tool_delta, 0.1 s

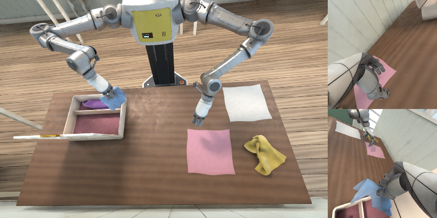R -359 748 471, 0 100 0, 75 0 -66, 0, tips 16 39 136, 25 54 136, 8 56 137, -11 52 132. L 122 897 378, 0 100 0, 41 0 91, 53, tips 13 -16 134, 25 -85 135, 7 -85 136, -11 -86 131. Base. Camera 999, -8 89 44, 100 9 0

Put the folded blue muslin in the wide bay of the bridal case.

R484468501500500514500t503528490i496486494m498489495r500500500 L500500500500500500501t500500500i500500500m500500500r500500500 B500500500
